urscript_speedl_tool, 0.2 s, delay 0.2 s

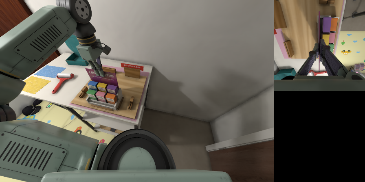R -185 301 366, 0 100 0, -25 1 -97, 2. Base. Camera 502, 0 78 63, 100 0 0

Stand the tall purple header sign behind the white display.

speedl(in_tool([0.000, 0.000, 0.000, 0.00, 0.00, 0.00]), a=5)
rq_move(254)
set_base([0.000, 0.000, 0.00])
